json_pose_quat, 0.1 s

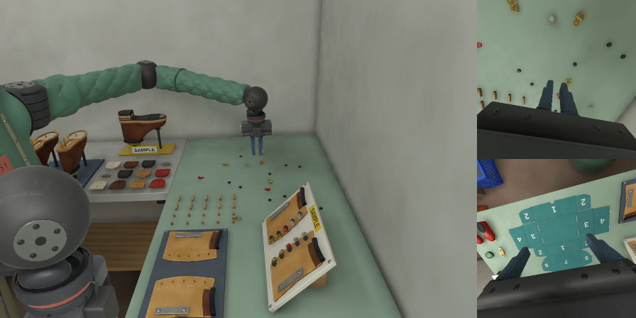R 548 -540 323, 0 0 -100, 0 100 0, 110. L 765 495 117, 0 0 -100, 100 1 0, 14. Base. Camera 734 -809 707, -3 90 -43, 100 1 -4
{"right": {"position": [0.548, -0.540, 0.323], "rotation": [0.001, 0.000, -1.000, -0.001], "gripper": 0.110}, "left": {"position": [0.765, 0.495, 0.117], "rotation": [0.000, 0.704, 0.710, 0.000], "gripper": 0.014}, "base": [0.000, 0.000, 0.000]}

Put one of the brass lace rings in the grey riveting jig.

{"right": {"position": [0.548, -0.540, 0.324], "rotation": [0.001, 0.000, -1.000, 0.000]}, "left": {"position": [0.778, 0.551, 0.087], "rotation": [0.001, 0.761, 0.648, 0.003]}}
